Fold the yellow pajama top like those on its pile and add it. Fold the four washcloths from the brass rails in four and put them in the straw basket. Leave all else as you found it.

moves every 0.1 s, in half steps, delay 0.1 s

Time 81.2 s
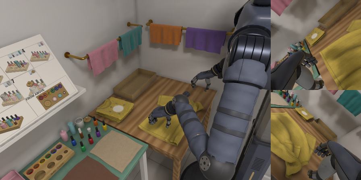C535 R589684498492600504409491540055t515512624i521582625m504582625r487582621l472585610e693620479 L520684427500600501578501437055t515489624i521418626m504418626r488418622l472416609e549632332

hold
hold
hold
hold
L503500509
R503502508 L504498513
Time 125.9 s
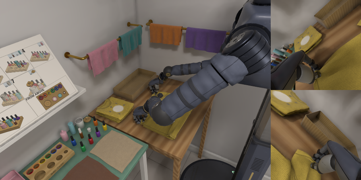C535 R519715535500600500409500542001t514534626i522550626m504548627r487547622l473549609e615646505 L494716466499600500583501444000t515464625i521450626m509450626r487453621l473451610e517627382

Rt506545477i497480490m502488493
Rt507547473i497477487m502486491
Rt507546473
Rm503487492
hold
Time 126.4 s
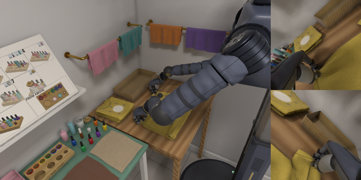C535 R519715535500600500409500542000t515538625i522551626m503548626r487547622l473549609e615646505 L494716466500600500583500444000t515463625i521449626m508450626r487453621l473451610e517626382

Rm502486492
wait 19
R502500499 L500502500
R504492499500502500500 L499498498501500502500
R506480498501504504500 L501492497501500504500
R507470497502504506500 L505488496503500503500
R511464494502504506500 L507484495504500505500
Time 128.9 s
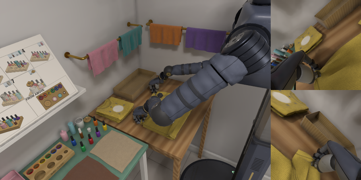C535 R519713535499600501410499544000t515539625i522551626m504549626r487547622l473549609e617646505 L494715466499600501583501444000t515464625i521450626m508450626r487453621l473451610e517626381

R512462491502504506500 L507484495504498505500
R515466490504504505500 L505484496504500505500
R517468489504506505500 L507484495502500506500
R520470486502506506500 L509486495502500506500
R523472483502504506500 L511488494504500505500
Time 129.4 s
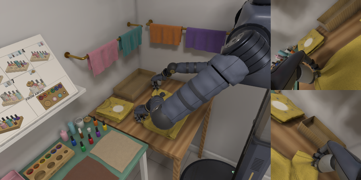C535 R523704533494600504412493547000t515539625i522551626m504549626r487547622l473549609e625648502 L495711465494600504583507444000t515464625i521450626m508450626r487453621l473451610e517627377

R527474481501504504500 L512490491503500503500
R529476480501504504500 L514490491503500503500
R530480478504504505500 L514490491504500505500
R530482478504504505500 L514492491502500506500
R530484478501504504500 L514494491501500504500
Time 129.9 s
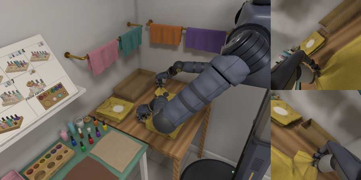C535 R530697528490599506415488551000t515539625i522551626m504549626r487547622l473549609e635650496 L498708463490599507582512444000t515464625i521450626m508450626r487453621l473451610e518627373

R531488480501504504500 L515494490503500503500
R533490479503504503500 L515496490503500503500
R534490477503504503500 L515496490502500506500
R534492477502504506500 L515496490502500506500e503500490
R534494477502504506500 L515496490503500503500
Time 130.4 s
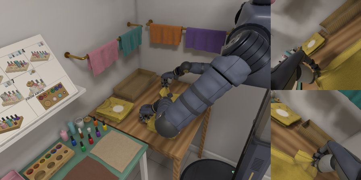C535 R537694523487599509417484553000t515539625i522552626m504549626r487547622l473549609e644650489 L502706461487599509582516445000t515464625i521450626m508450626r487453621l473451610e520628369

R534498477503504503500t506544474e539492485 L514498491503500503500
R534502477503504503500e542490497 L514502491503500503500
R534504477503504503500e540490487 L514502491501500504500
R534506477503504503500e536492469 L515502490502500506500
R533506475503504503500e534490466 L517502489
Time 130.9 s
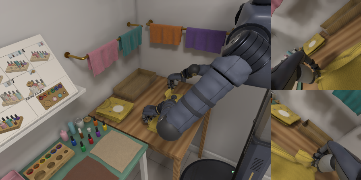C535 R547693516483598512420479556000t515539625i522552626m504549626r487547622l473549609e655648484 L506706458483598512581521445000t515464625i521450626m508450626r487453621l473451610e521629366

R533508475502504506500e536488476 L517504487503500503500
R534508477502504506500e537486484 L513504489504500505500
R535512478503504503500e533486481 L514504491504500505500
R533514479503504503500e530486478 L514504492502500506500
R532518477504504505500e530486482 L515508490501500504500
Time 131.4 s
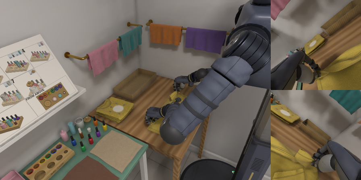C535 R555695510480597515423475558000t515539625i522552626m504549626r487547622l473549609e665644477 L509706456479597514580525446000t515464625i521450626m508450626r487453621l473451610e524631364

R530522478504506505500e527486486 L514510491504500505500
R528524479504506505500e521486488 L512510491504500505500
R525528482504506505500e517490487 L512512493504500505500
R522530485504504505500e512494491 L511512494504500505500
R518532487504504505500e506496493 L509514495502500506500
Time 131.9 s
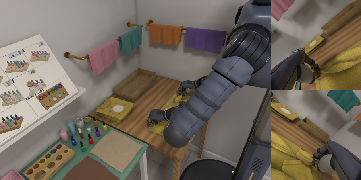C535 R564701505476595520427469561000t515539625i522552626m504549626r487547622l473549609e671641473 L513709453475595518579531447000t515464625i521450626m508450626r487453621l473451610e527633362

R515534490504506505500e501498497 L507514495502500506500
R512534491503506503500e497502503 L507514495504500505500
R510532492503504503500e495504510 L505514496504500505500
R507526495503504503500e496504506 L504510499
R503520497e495502498 L502508499501500504500
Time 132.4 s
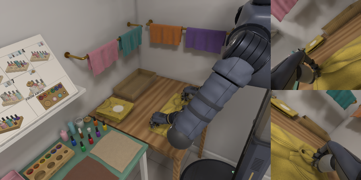C535 R567709502474593524431464563000t515539625i522552626m504549627r487547622l473549609e671641474 L515712452471593520577536448000t515464625i521450626m508450626r487453621l473451610e530635362

R500510500501502502500
hold
hold
hold
hold
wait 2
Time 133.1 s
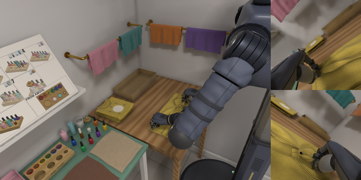C535 R568712502473593526433462564000t515539625i522552626m504549627r487547622l473549609e670641473 L515713452469593521577538448000t515463625i521449626m508450626r487453621l473451610e530636362

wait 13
R502500499t506543475i497476488 L500500500499500496500t506458476
R504500499t504532484i498485493m501494495r500505500l498505501 L501500497498500494500t504469485i499515493m496506496r500494501l498495500
R506498498t501506496i499503498m500509498r499515501l498513501 L503498497495500491500t501493496i500495500m497494499r500489500l498489501
R505496496499500498500t500487500i499516500m500517499r499519500l499520500 L505498496492500490500t501511500i502484500m498485500r500477502l500481500
R507496495t499482500i498517500m500514499r501512500l500515500 L507498495491500488500t502515500i503482499m499486499r500484500l500486500
R508496493t500482501i498514500m500513500r501509499l501507499 L509498495491500486500t500516501i502486499m499486500l501493499
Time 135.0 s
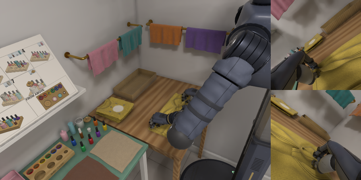C535 R569712501473593526433463564000t515541623i523555625m504555625r487557622l471558610e671641473 L516713452473595518578533447001t515461623i519445626m505445625r487445622l471443610e529635362

R512496491497500499500t500493500i499505499m500506500l501504499 L511498494491500486500t500506501i501495500m499493501r500497499l501494499
R514494491t500499500i499500499m500502500l501503499 L511496494491500486500m500498501
R514494492i500499500 L512496491491500488500t500499500
R514496491499502498500 L514496491494500489500i499501500
R514496491 L514498491494500489500
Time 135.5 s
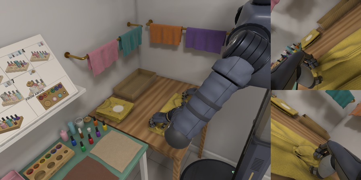C535 R572711499474593524432464564031t515524624i521570625m504570625r487569621l472571609e674639472 L518713450485598510581519445031t515477625i522430625m504430626r487430622l473428609e527633361

R512494491499502498500 L512496491494500489500
R507492495 L511494494495502491500
R503490497500502500500 L509492495496504495500
R502488499500502500500 L507490495496506495500
R502484499500504500500 L504486494497506497500e483484496
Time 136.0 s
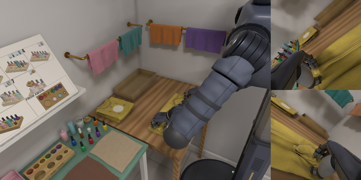C535 R574709497475594524433465565031t515524624i521570625m504570625r487569621l472572609e676637470 L522712447493600505582509443030t515476624i521431625m504431626r487430622l473428609e525631359

R500482500 L504482494497508497500e483484494
R499482498500502500500 L504480494497508497500e486486492
R500482500500502500500 L503482497499506496500
R500482500 L501484497499506496500
R499484503500502500500 L501486497499506498500
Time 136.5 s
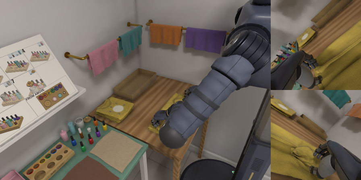C535 R575704497476594525435465567031t515524624i521570625m504570625r487570621l472572609e677636469 L523707446497600503578504438030t515476624i521431625m504431626r487430622l473428609e522628358

R499484503500502500500 L499486498497506499500
R498484501 L501488497497506499500
R497484503500502500500 L501488497500506500500
R495486504 L501488497500508500500
R493484505 L502488499499508498500
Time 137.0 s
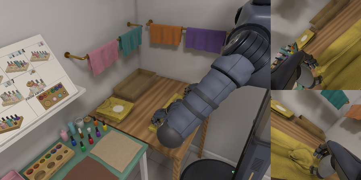C535 R574700497476594525435466568031t515524624i521570625m504570625r487570621l472572609e678636468 L524704445498600501575503434030t515476624i521431625m504431626r487430622l473428609e520625356

R493486505 L501490497499506498500
R494486507500502500500 L499490498499506498500
R495484508 L501490497499506498500
R492484507 L502488499500506500500
R490486508 L500490500500506500500
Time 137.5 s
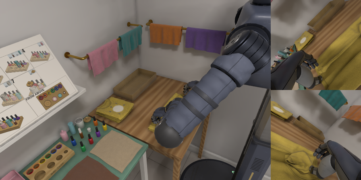C535 R573696499477594525437466569031t515524624i521570625m504570625r487570621l472572609e678636468 L524701444499600501570501429030t515476624i521431625m504431626r487430622l473428609e518622354

R490486508500502500500 L499490498497506499500
R491486510 L499492498497506499500
R493488509 L499494498
R494492507 L499494498500504500500
R495494504
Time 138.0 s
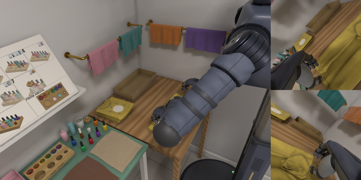C535 R570692502477594526437466570031t515524624i521570625m504570625r487570621l472572609e676637469 L524698444500600500567500426030t515476624i521431625m504431626r487430622l473428609e517620353

hold
hold
hold
L501504502
L501510504
L502518506
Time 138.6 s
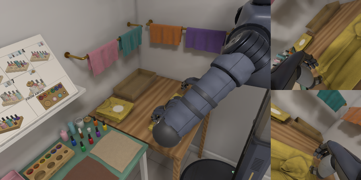C535 R570692502477594526437466570031t515524624i521570625m504570625r487570621l472572609e676638470 L524698444500600500566500425030t515476624i521431625m504431626r487430622l473428609e516620353

L502522506e502506510
L501526504e504508511
L500530504503500501500e506512511
L502532506e510516509
L501530504
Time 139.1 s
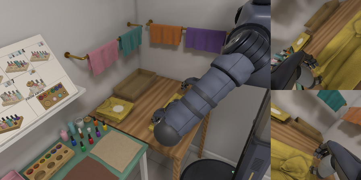C535 R570692502477594526437466570031t515524624i521570625m504570625r487570621l472572609e676638470 L524704445500600501566501425030t515476624i521431625m504431626r487430622l473428609e518623356

L501530504
L501530504501500502500
L501528502
L501524502
L501520502
